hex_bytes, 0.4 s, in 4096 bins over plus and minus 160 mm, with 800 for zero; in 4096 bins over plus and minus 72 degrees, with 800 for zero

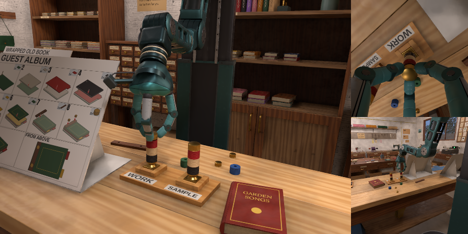R -49 211 620, 0 100 0, 14 0 99, 20, tips 0 -18 151, 16 9 151, -17 10 151. Base. Camera 320, 1 27 96, 100 -3 0

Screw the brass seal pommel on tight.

8008008007FA7FD6E5D9680077C8368AC859852744864858800800800
